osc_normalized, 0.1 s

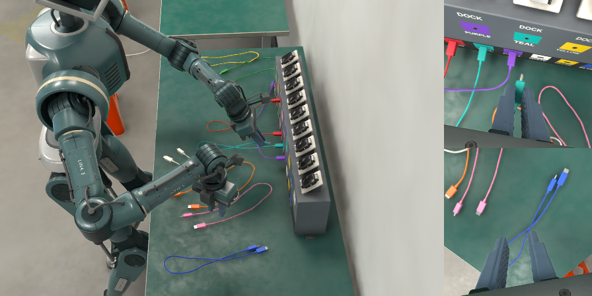R 405 -371 177, 4 6 -100, 83 -56 0, 24. L 543 -79 132, 47 -2 -88, -4 -100 0, 9. Base. Camera 422 -1351 1427, 0 69 -72, 100 -3 -2

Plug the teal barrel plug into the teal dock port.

[0.000, 0.000, 0.000, 0.000, 0.000, 0.000, 0.57, 0.029, -0.002, -0.023, -0.004, -0.002, 0.015, 0.99, 0.000, 0.000, 0.000]
